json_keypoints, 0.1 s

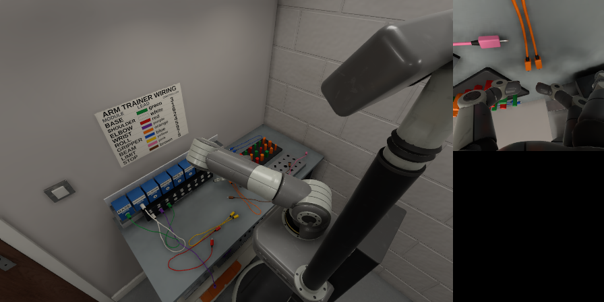R 595 -185 53, 47 -21 -86, 55 83 10, 26, tips 0 -26 158, 30 124 157, 0 24 160, -30 125 157. Base. Camera -52 457 1084, 55 -50 -67, -68 -73 -2
{"arm": {"points": [539.1, -160.2, 156.5, 582.5, -204.1, 51.1, 607.7, -165.8, 55.6], "thumb": [0.0, -25.8, 157.9], "index": [30.3, 124.2, 157.2], "middle": [0.0, 23.5, 159.7], "ring": [-30.3, 124.9, 156.8]}, "base": [0.0, 0.0, 0.000]}

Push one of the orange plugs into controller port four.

{"arm": {"points": [561.1, -163.9, 136.4, 599.5, -212.0, 30.9, 628.2, -176.5, 35.1], "thumb": [0.0, -26.1, 158.2], "index": [30.3, 124.0, 157.2], "middle": [0.0, 23.6, 159.6], "ring": [-30.3, 125.7, 156.5]}, "base": [-0.5, 0.0, 0.000]}
